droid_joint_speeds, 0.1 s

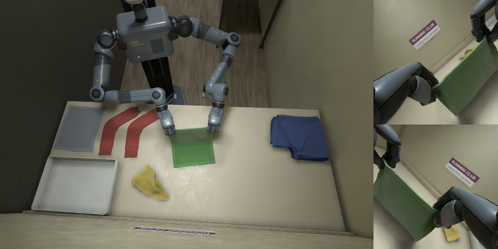R joints 54 35 -65 110 7 -80 79, 607 25 174, 34 3 -94, 94 7 35, 0, tips 17 43 123, 24 57 125, 6 56 125, -13 50 121. L joints 28 70 -35 113 48 -36 29, 645 236 173, 31 -14 -94, -86 38 -34, 0, tips 18 -41 122, 24 -56 123, 6 -51 125, -13 -49 121. Torso joints 641. Base. Camera 1009 54 1196, -38 5 -92, 22 97 -4

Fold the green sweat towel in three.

[-0.08, -0.08, -0.10, 0.05, -0.04, -0.13, 0.05, 1.00, 0.000, 0.000, 0.000, 0.000, 0.000, 0.000, 0.000, 0.000, 0.000, 0.000, 0.000, 0.000, -0.18, 0.09, 0.01, 0.14, -0.06, -0.03, 0.06, 1.00, 0.000, 0.000, 0.000, 0.000, 0.000, 0.000, 0.000, 0.000, 0.000, 0.000, 0.000, 0.000, 0.000, 0.000, 0.000, 0.00]
